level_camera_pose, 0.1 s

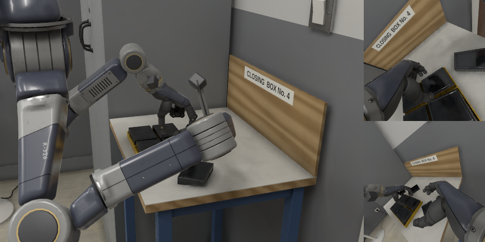R 37 354 850, -51 45 73, 82 0 57, 82, tips 15 -2 124, 24 95 126, 6 95 125, -10 40 66, -21 39 60. L -13 443 1060, -1 100 0, -95 -1 -30, 58, tips 16 -11 125, 24 -84 126, 7 -84 126, -10 -40 66, -21 -39 60. Base. Camera 514, 0 37 93, 100 -1 0
R509589463449545573582500557082t500500500i500500500m500500500r500500500l500500500 L497611515499600500405499470058t500500500i500500500m500500500r500500500l500500500 B500500500

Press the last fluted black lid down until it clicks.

R509588463449545573582499557082 L490601527500600500405500470077t500510499i500491499m500491499
